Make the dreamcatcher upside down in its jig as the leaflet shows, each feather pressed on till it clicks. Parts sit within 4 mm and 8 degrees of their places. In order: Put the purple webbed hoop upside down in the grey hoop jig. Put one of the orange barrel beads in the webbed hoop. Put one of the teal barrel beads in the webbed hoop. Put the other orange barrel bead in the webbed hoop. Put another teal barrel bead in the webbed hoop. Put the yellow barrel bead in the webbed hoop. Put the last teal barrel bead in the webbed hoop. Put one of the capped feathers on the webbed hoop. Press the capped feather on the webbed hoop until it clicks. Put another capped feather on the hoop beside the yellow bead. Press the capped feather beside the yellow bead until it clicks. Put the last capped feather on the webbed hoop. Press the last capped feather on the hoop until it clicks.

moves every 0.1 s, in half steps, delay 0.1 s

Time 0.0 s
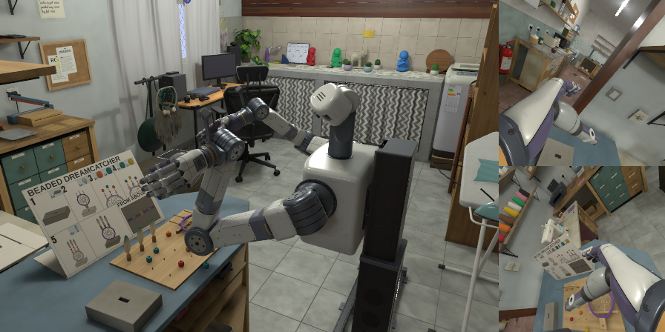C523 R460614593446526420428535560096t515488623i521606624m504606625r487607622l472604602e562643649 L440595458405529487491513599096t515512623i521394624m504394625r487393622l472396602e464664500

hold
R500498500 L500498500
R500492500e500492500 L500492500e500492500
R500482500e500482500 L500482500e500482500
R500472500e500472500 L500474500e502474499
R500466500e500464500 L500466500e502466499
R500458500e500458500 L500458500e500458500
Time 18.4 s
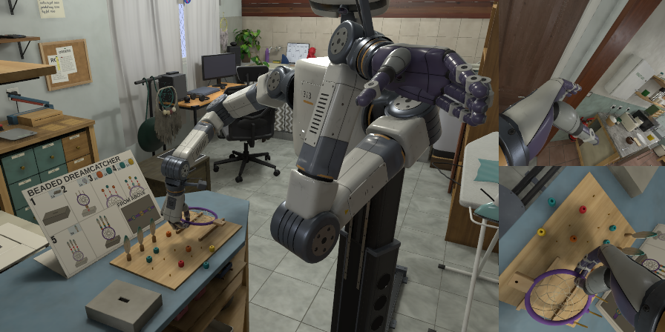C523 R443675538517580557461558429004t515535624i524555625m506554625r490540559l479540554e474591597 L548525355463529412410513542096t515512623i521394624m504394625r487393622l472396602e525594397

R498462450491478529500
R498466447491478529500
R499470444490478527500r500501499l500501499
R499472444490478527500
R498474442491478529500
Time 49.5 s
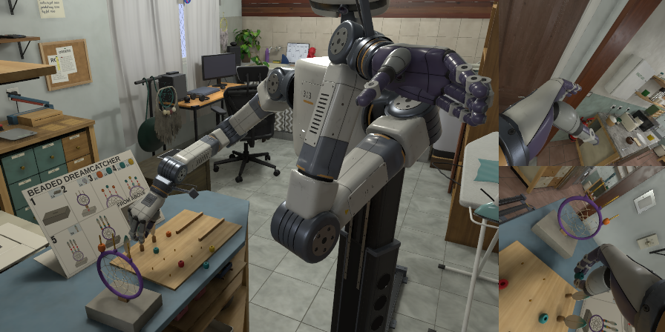C523 R417660495470595501459488410010t514532625i524555626m506560625r490541558l479540552e480609588 L548525355463529412410513542096t515512623i521394624m504394625r487393622l472396602e525594397

R495406435
R495414432500496500500
R494416423
R493424416500496500500
R493434411500496500500
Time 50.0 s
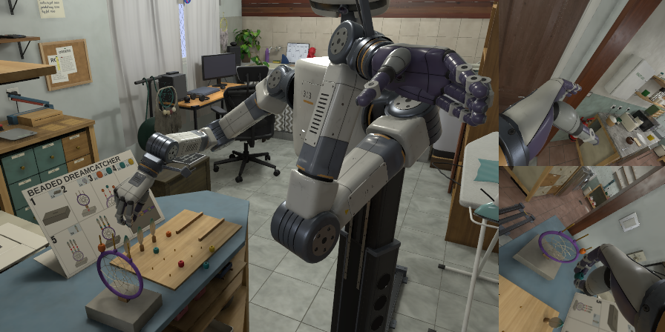C523 R416636477470595500461488409010t514532625i525555626m506560625r490542557l478541551e469609574 L548525355463529412410513542096t515512623i521394624m504394625r487393622l472396602e525594397

R493450411500496500500
R493468416
R496484436500498500500
R498494460
R499500481
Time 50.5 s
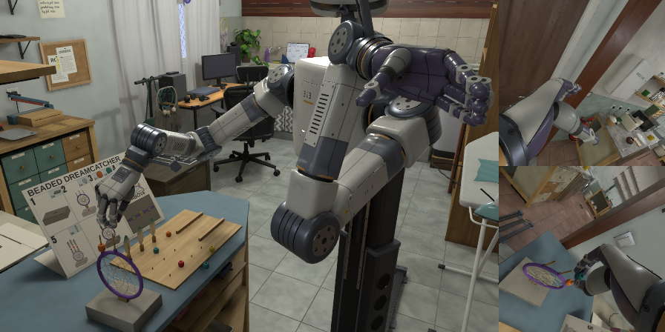C523 R414625456470595500464489407010t514532625i525555626m506560625r490542557l478541551e460609552 L548525355463530412410513542096t515512623i521394624m504394625r487393622l472396602e525594397

R500502493
R499502498
hold
hold
R502510499500500497500
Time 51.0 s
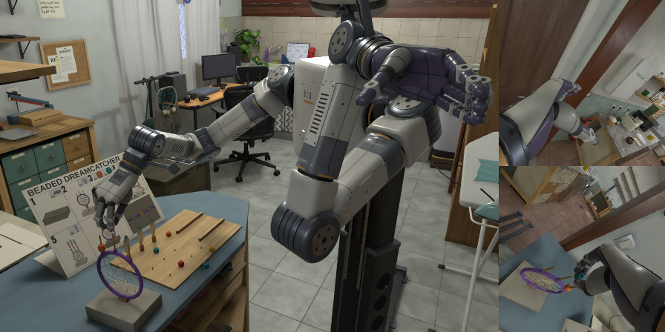C523 R414625453470595500464488407010t514532625i525555626m506560625r490542557l478541551e460609549 L548525355463529412410513542096t515512623i521394624m504394625r487393622l472396602e525594397

R500520497501500494500
R500524497
R500522500499500498500t502509497r500501499
R500528500
R500534500
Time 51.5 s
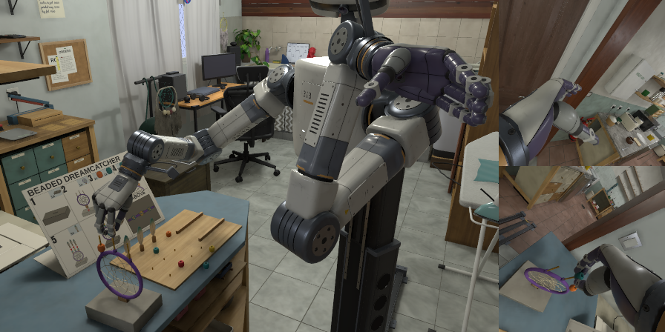C523 R414629453473596500464490407010t514532624i525555626m506560625r490542557l478541551e461610549 L548525355463530412410513542096t515512623i521394624m504394625r487393622l472396602e525594397

R500540500
R500538500
R500532500
R500522500
R500512500
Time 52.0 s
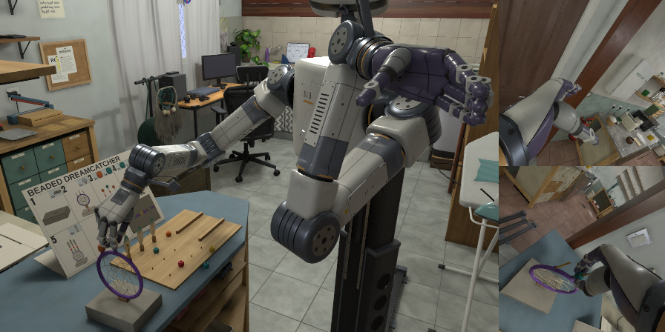C523 R414639453473596500464489407010t514532624i525555626m506560625r490543556l478541551e464613550 L548525355463530412410513542096t515512623i521394624m504394625r487393622l472396602e525594397

hold
hold
Rt501504499i499498499m500498499
Rt500499500i500499500m500499500
R500500500t500498500i500502500m500502500
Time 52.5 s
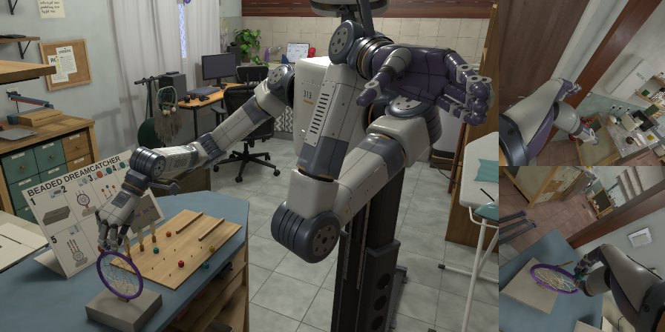C523 R414640453473596500464489407010t514532624i525555626m506560625r490543556l478541551e464614550 L548525355463529412410513542096t515512623i521394624m504394625r487393622l472396602e525594397

Rt500496500i500504500m500505500
Rt500490500i500516500m500511500r500499502l500499502
Rt501489500i499517500m500511500r500499504l501497503
Rt501494500i499512500l500498505
Rm500503500r500499506
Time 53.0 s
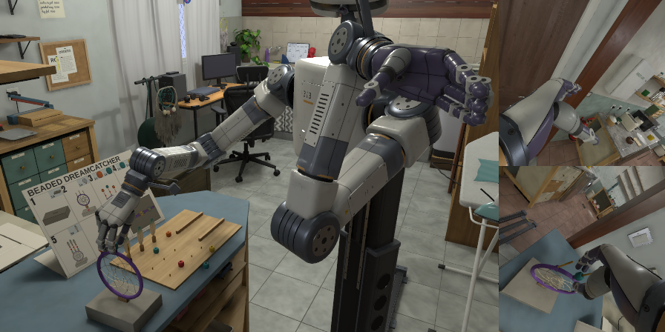C523 R414640453473596500464489407031t514523624i525569626m506570625r490542558l478540553e464614550 L548525355463530412410513542096t515512623i521394624m504394625r487393622l472396602e525594397

Rl500499503
Ri500499500r500499505l501500502
R500494500r500500502l501500502
R500482500r500500502
R500460500l500500501
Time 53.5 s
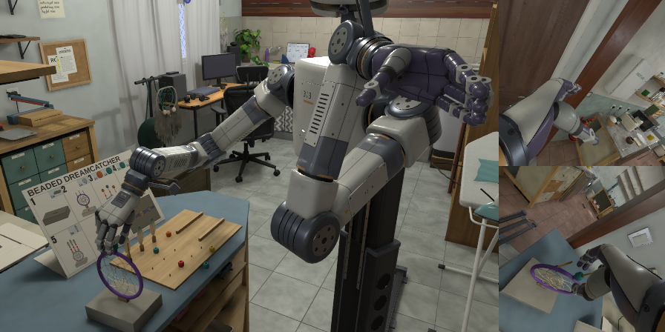C523 R414640453473596500464489407036t515521624i524572626m506573625r490540565l479539558e464614550 L548525355463530412410513542096t515512623i521394624m504394625r487393622l472396602e525594397

R500438500500502500500l500500501
R507432507499510498500
R520442518499522498500
R537458530500530497500
R553474543499534496500
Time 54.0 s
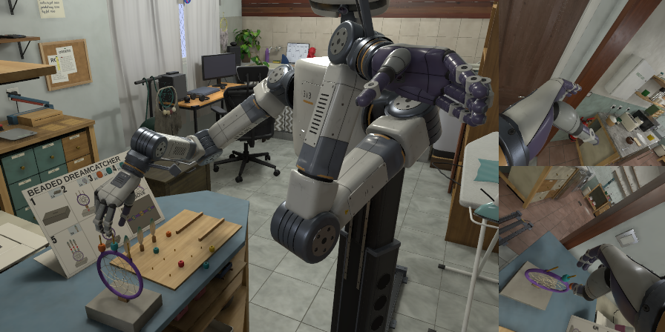C523 R416626454473596501457489411036t515521624i524572626m506573625r490541566l479539559e462610549 L548525355463530412410513542096t515512623i521394624m504394625r487393622l472396602e525594397

R560486553498538497500
R561498557498538497500
R558506559498538497500
R555514562498538497500
R551520564498540497500
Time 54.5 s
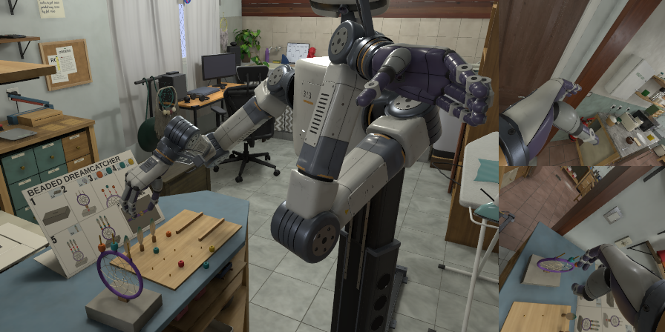C523 R431622468477597507430488430036t515521624i524572626m506573625r490541566l479539559e467616556 L548525355463530412410513542096t515512623i521394624m504394625r487393622l472396602e525594397

R547522568498540497500
R538526569498538497500
R532532571498538497500e535514544
R524536574498538497500
R515536575499538498500
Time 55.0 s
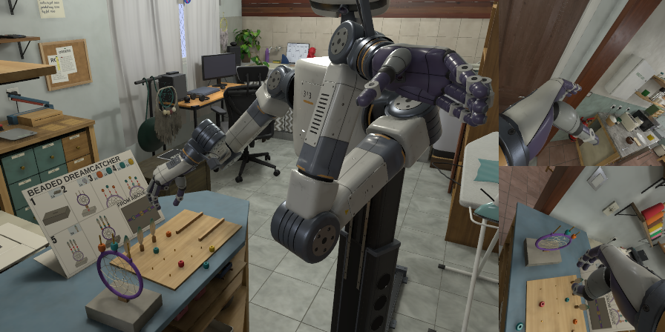C523 R442628486483598510409488459036t515521624i524572626m506573625r490541566l479539559e477621566 L548525355463529412410513542096t515512623i521394624m504394625r487393622l472396602e525594397

R508538576499538498500
R501542573497538500500
R493544572497538500500
R487544571497538500500
R482546570496538501500
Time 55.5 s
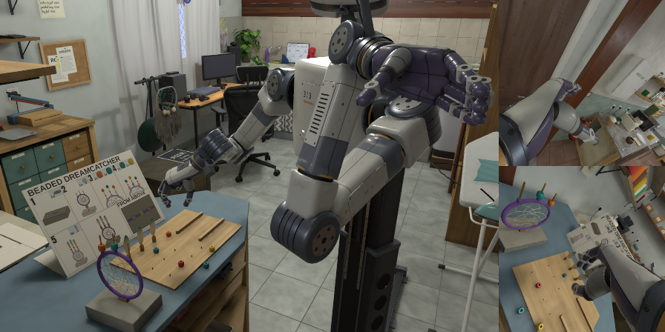C523 R444639506488598512401488493036t515521624i524572626m506573625r490541566l479539559e488622579 L548525355463529412410513542096t515512623i521394624m504394625r487393622l472396602e525594397

R477548566496538501500e531496532
R471548563498538501500e525498521
R469550562498540501500e525502514
R468552558497538502500e524504510
R467554556497536502500
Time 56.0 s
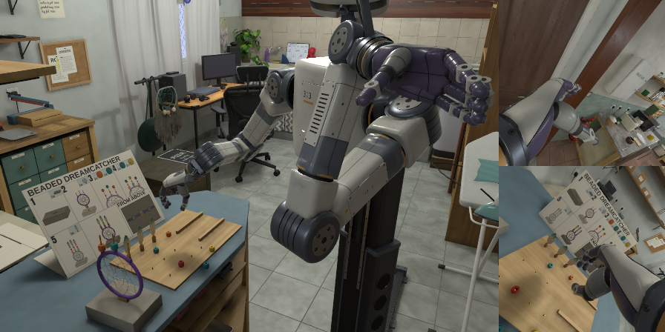C523 R438651524492599512405488529036t515521624i524572626m506573625r490541566l479539559e497622587 L548525355463530412410513542096t515512623i521394624m504394625r487393622l472396602e525594397

R465560557498526501500
R461574558498512501500
R464580553
R471580541
R482570526e506502501
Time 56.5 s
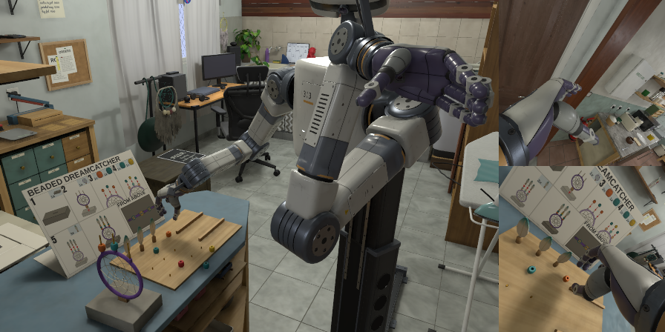C523 R428669538493599512412488547036t515521624i524572626m506573625r490541566l479539559e502622590 L548525355463530412410513542096t515512623i521394624m504394625r487393622l472396602e525594397

R491552511e503504498
R498530504e502504496
R500514500
R500506500
hold
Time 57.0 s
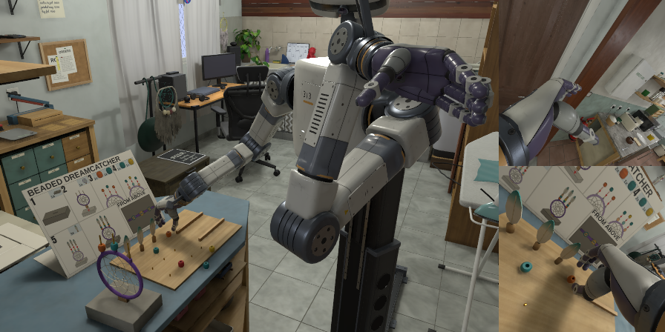C523 R425681542493599512412488546036t515521624i524572626m506573625r490541566l479539559e503623589 L548525355463530412410513542096t515512623i521394624m504394625r487393622l472396602e525594397

hold
hold
R500516500t500505500i500494500m500495500
R501534502
R503538500i500494500m500495500
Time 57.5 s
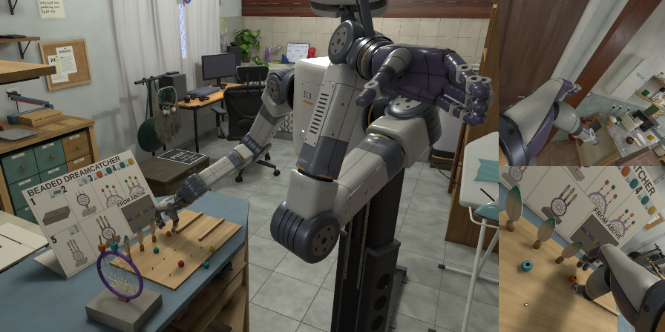C523 R425684542493599512412488546031t515523624i524569626m506570625r490541566l479539559e504623589 L548525355463530412410513542096t515512623i521394624m504394625r487393622l472396602e525594397

R503530500t500504500i500493500m500495500
R500516500i500494500m500495500
Rt500504500i500493500m500495500
Rt500504500i500493499m500494499
Rt500505500i500493500m500495500
